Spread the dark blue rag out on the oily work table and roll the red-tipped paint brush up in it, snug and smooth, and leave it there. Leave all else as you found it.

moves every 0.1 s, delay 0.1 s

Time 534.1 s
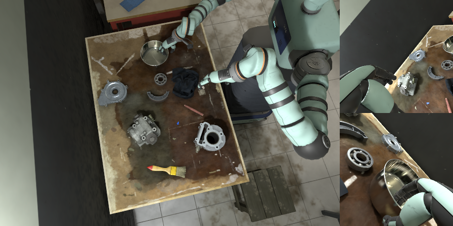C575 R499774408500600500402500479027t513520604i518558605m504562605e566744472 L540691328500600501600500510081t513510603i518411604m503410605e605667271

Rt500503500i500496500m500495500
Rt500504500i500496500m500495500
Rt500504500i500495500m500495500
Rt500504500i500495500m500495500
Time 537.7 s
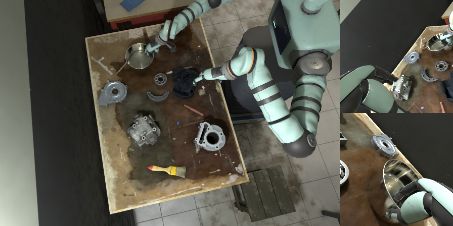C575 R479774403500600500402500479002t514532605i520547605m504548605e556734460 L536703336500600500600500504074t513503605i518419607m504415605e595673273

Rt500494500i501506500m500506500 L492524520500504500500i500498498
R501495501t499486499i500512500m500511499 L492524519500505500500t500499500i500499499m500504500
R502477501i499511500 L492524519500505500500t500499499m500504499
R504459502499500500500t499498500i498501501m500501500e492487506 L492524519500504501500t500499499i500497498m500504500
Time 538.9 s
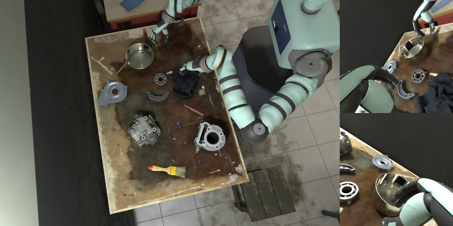C575 R493752412512592463403502474032t513517604i518561605m504562605e564738482 L525737361500600500599500485058t513496605i517425605m504426605e574698288

R523490516481497493500 L492524519500504500500t500497500i500504500m500503500
R523490516481497493500t500498500i500502500m500502500 L493524519500504501500t500499499m500504500
R523490516482498493500 L493523518500504501500t500499500i500497500m500501501
R523490516482498494500t500497500i500502500m500502500 L492524518500504501500t500489499i500501500m500503500
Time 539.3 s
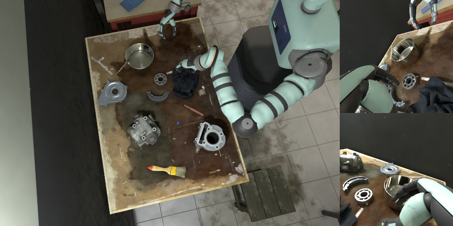C575 R503748418521577440405503470036t513515604i518564605m504564605e574742491 L521749369500600500598500479048t513489604i517428606m504431605e569706295

R523490515481498494500t500498500 L492524518501504501500t500499500i500501499m500502500
R523490515481498493500t500498500i500502500m500502500e524513508 L492524518501504500500t499500500i500507499m500504500
R523491514482497493500 L492524518500504500500t500498500i501500500m500502500
R523491514481497494500t500498500i500502500m500502500 L492524518500504501500t501486498i500505500m500504499
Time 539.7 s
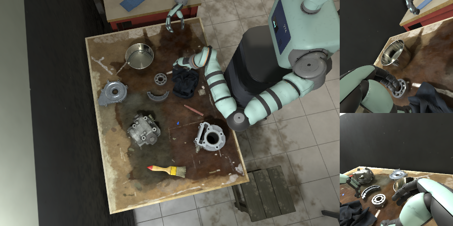C575 R513743424529556423406503467040t513513604i518566605m504566605e585748496 L517760378501600500596499473041t513485604i517430605m504434605e567714303

R523490514481498494500 L492524518500504501500t500499500i500505500m500503500
R523491514482498494500t500498500i500502500m500502500 L493522516500504501500
R524491514482498494500t500498500 L496513509t500504501i500501500m500500501
R522491513482498494500 Lt500503500i500503500
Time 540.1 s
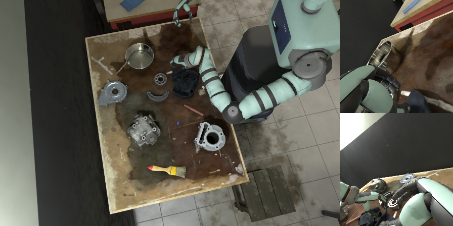C575 R523739430535531412407501464044t513511604i518568605m504568605e597753498 L513771385500600499594500467034t513482604i518435605m504437605e566720310

R514494507489498496500 Lt500502500
R505497502 L501498499m500501500
hold
hold
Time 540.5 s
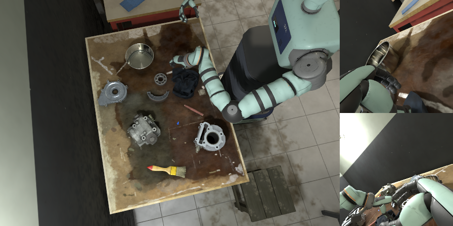C575 R528736433538518409408500462045t512510604i518568605m504569605e600754498 L513771385500600500594500467034t513484604i518437605m504437606e566720310

hold
hold
R502499498 L502497500
R502499497 L502497499
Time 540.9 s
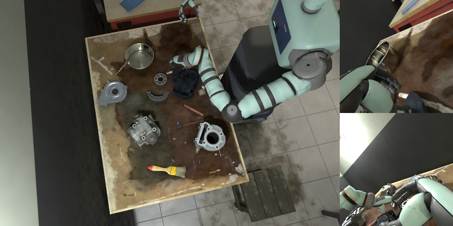C575 R528736432538518409408500462046t512510604i518568605m504569605e600754498 L513771386500600500594500467034t513484604i518437605m504438606e566720310

L502497499
hold
hold
L501513498500501499500
L501528496500501498500
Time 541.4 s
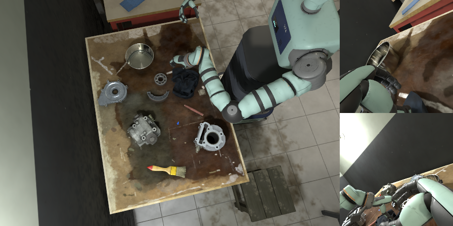C575 R528737432538518409408500462046t512510604i518568605m504569605e600754498 L513770386500600500594500467034t513484604i518437605m504438606e566720309

L501529497
L501523498
L501512498
hold
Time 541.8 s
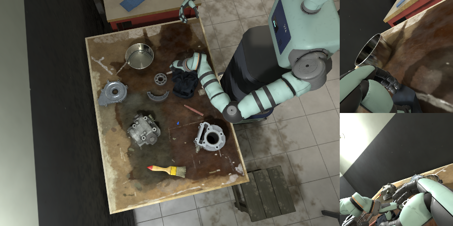C575 R528737432538518409408500462046t512510604i518568605m504569605e600754498 L513783384502600500594498466034t513484604i518437605m504438606e568726311

L501499500
hold
hold
L501499499
L501501499
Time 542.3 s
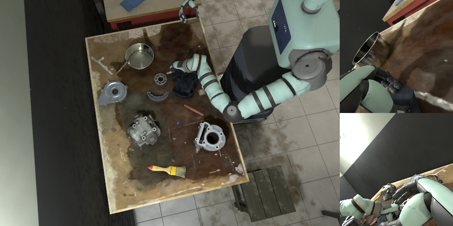C575 R528737432538518409408500462046t512510604i518568605m504569605e600754498 L513784385501600500594498466034t513484604i518437605m504438606e569727311

L501501499
L502501500
L501502499
L501502499i500501500m500501500
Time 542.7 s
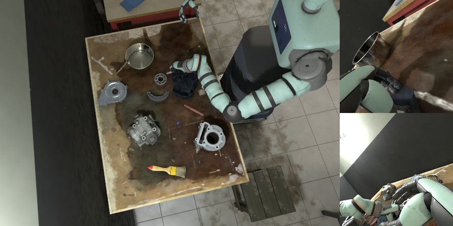C575 R528736432538518409408500462046t512510604i518568605m504569605e600754498 L513784385501600500594499466034t513484604i517438605m504438605e569727311

L502503499t500496500i500504500m500505500
L503503499
Lt500496500i500504500m500504500
L503503498t500496500i500504500m500504500
L504503498i500504500m500504500
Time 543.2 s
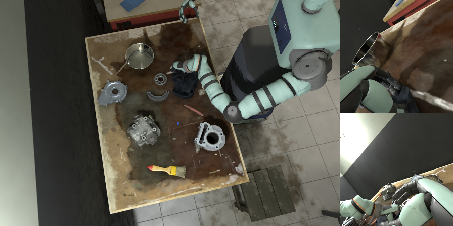C575 R528737432538518409408500462046t512510604i518568605m504569605e600754498 L514784385501600500594499466027t513480604i517440605m504443605e569727311

Lt500496500i500504500m500504500
L503503498t500496500i500504500m500504500
L503503498t500496500i500504500m500504500
L504504498t500496500i500504500m500504500
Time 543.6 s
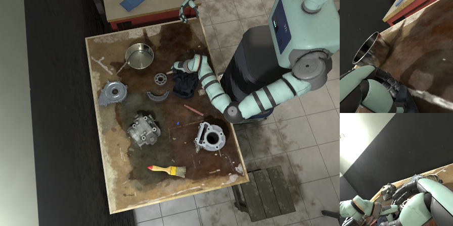C575 R528737432538518409408500462046t512510604i518568605m504569605e600754498 L514784384501600500594499466018t513476604i517444605m504447605e569727310

Lt500496500i500504500m500504500
L503503498t500496500i500504500m500504500
L503503498t500496500i501504500m500504500
Lt500495500i501504500m500504500
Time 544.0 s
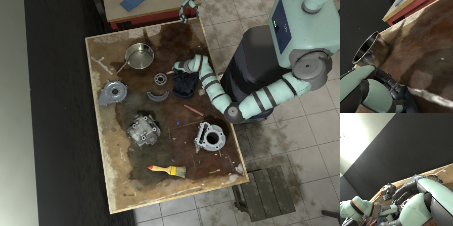C575 R528736432538518409408500462046t512510604i518568605m504569605e600754498 L515784384501600500594499466010t513473604i517449605m504452605e569727310

L502504499t500495500i500504500m500504500
Lt500495500i500503501m500504501
Lt500494499i500504500m500504500
Lt501493499i500505500m500505500
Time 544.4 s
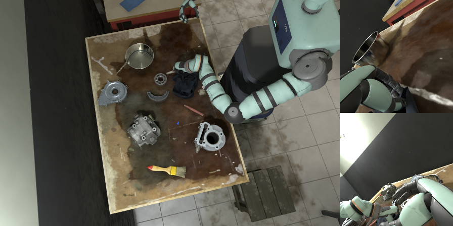C575 R528736432538518409408500462046t512510604i518568605m504569605e600754498 L515784384501600500594499466002t512470605i518454605m504457605e569727310

L501504498t500493500i500505500m500505500
Lt501498499i500505499
Lt501495498i500503499m500501499
Lt501483494i499510496m500506497
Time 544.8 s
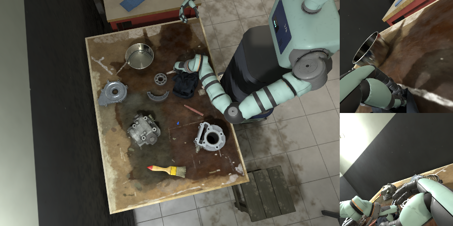C575 R528736432538518409408500462046t512510604i518568605m504569605e600754498 L515784384501600500594499466000t513469606i518458605m504460606e569727310

Lt503472489i498515493m500508495
Lt504467485i497518491m501510495
L500499499m500510494
L501487499
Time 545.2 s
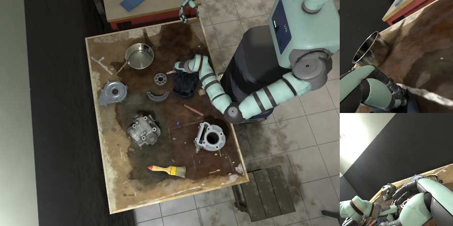C575 R528736432538518409408500462046t512510604i518568605m504569605e600754498 L515784384501600500594498466000t513467605i518458606m504460606e569727310

L501468499
L503454499
L504449500501501501500
L505448500501501503500i497520490
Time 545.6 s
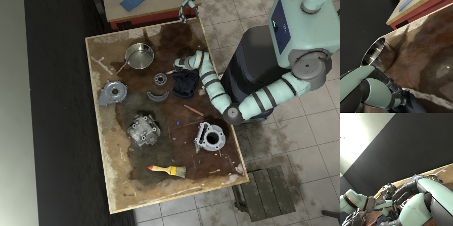C575 R528737432538518409408500462046t512510604i518568605m504569605e600754498 L515772384501600500594499466000t513467605i518457606m504461605e568722308

L506448500502501505500e495474490
L507449500503502506500e497474489
L508448499503502507500
L509448499503502507500
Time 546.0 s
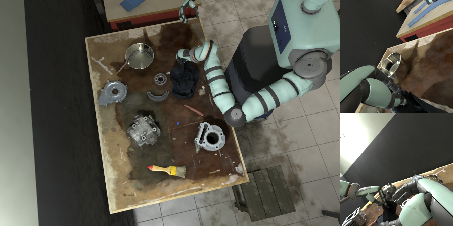C575 R528737432538518409408500462046t512510604i518568605m504569605e600754498 L517750384494600503593507464000t513467605i518457606m504461605e566711303

L508448500503502507500
L508448500503502507500
L508449500503502507500
L508449500503502507500
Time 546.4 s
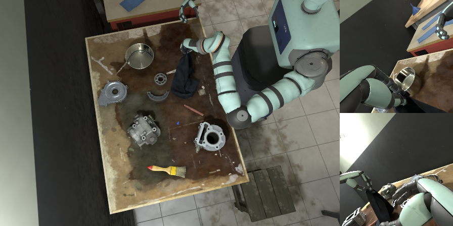C575 R528736432538518409408500462046t512510604i518568605m504569605e600754498 L520725384482598509590520462000t513467605i518457606m504461605e565697299

L508449500503502506500
L508449500503502506500
L509449500503502507500
L509449500503502507500
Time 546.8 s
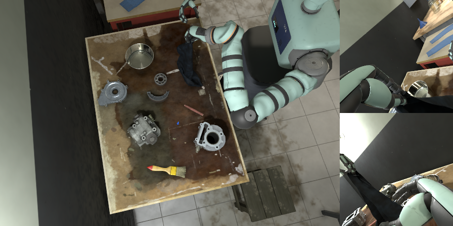C575 R528736432538518409408500462046t512510604i518568605m504569605e600754498 L523703385473595514587531461000t513466605i518457606m504461606e566685297

L508449499503502507500
L508449499503502507500
L508449500503502507500
L508449500503502507500
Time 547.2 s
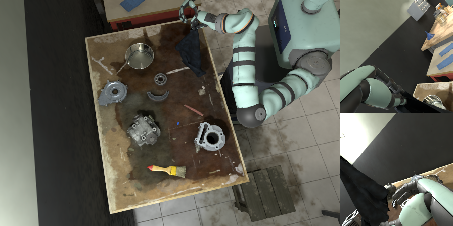C575 R528736432538518409408500462046t512510604i518568605m504569605e600754498 L526681385463591519582542460000t513466605i518457606m504461606e569674297

L508449500503501507500
L507462500502501506500
L504483499
L501496499
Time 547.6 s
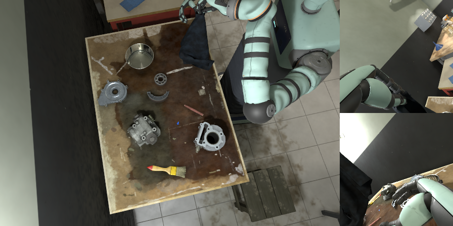C575 R528736432538518409408500462046t512510604i518568605m504569605e600754498 L529663385456587523577549460000t513466605i518457606m504461606e570667297

hold
hold
hold
hold
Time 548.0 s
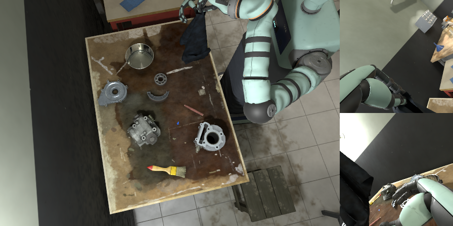C575 R528737432538518409408500462046t512510604i518568605m504569605e600754498 L528663385456587523577550460000t513466605i518457606m504461605e570667297

L502499499
hold
hold
L501499500
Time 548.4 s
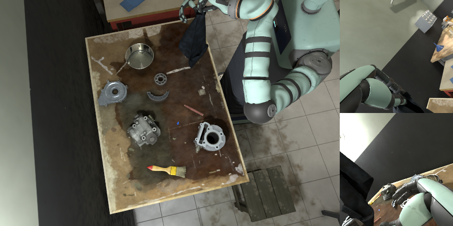C575 R528736432538518409408500462046t512510604i518568605m504569605e600754498 L529663385456587523577550460000t513466605i518457606m504461605e570667297

hold
hold
hold
hold
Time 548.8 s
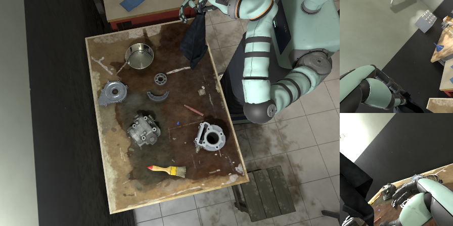C575 R528737432538518409408500462046t512510604i518568605m504569605e600754498 L528663385456587523577550460000t513466605i518457606m504461605e570667297

hold
hold
hold
hold
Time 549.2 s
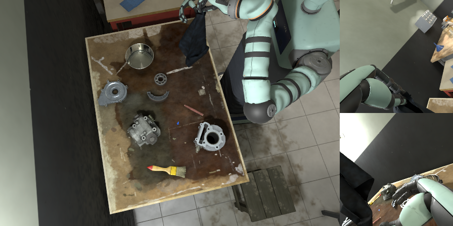C575 R528737432538518409408500462046t512510604i518568605m504569605e600754498 L528663385456587523577550460000t513466605i518457606m504461605e570667297

hold
hold
hold
hold
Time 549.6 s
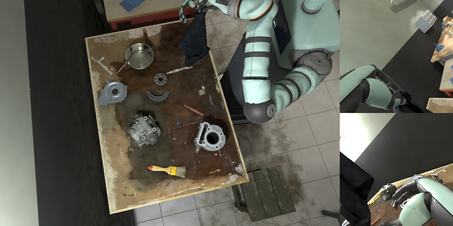C575 R528737432538518409408500462046t512510604i518568605m504569605e600754498 L528663385456587523577550460000t513466605i518457606m504461605e570667297

hold
hold
hold
hold
